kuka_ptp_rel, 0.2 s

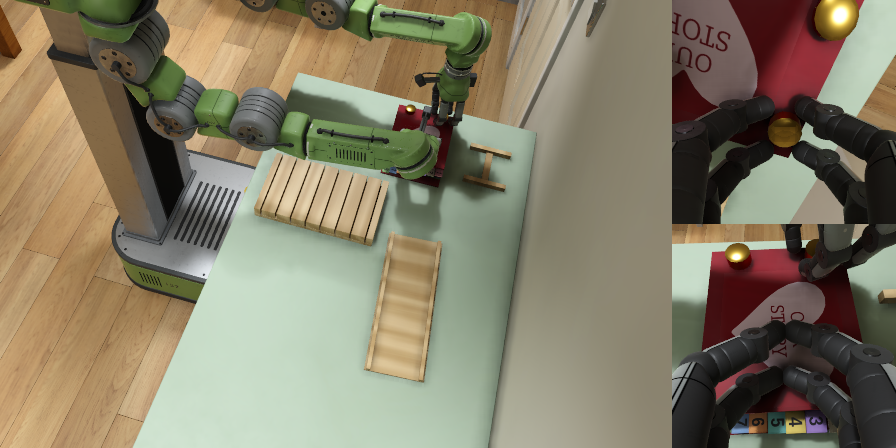R joints -1 23 62 12 82 -112 43, 633 -8 73, 3 71 -70, 100 -3 2, 0, tips 19 -5 146, 18 8 146, -18 5 145, -18 -8 145. L joints -9 47 36 20 46 -130 -15, 671 104 63, 0 1 -100, -33 94 1, 13, tips 19 15 146, 18 -15 146, -18 -15 147, -18 14 147. Torso joints 576. Base. Camera 627 -961 1219, -9 51 -85, 96 26 6

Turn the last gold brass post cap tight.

L: PTP_REL {A1 -0.10, A2 0.12, A3 3.07, A4 -5.07, A5 -2.09, A6 3.14, A7 21.94}
L: GRIP(13.5)
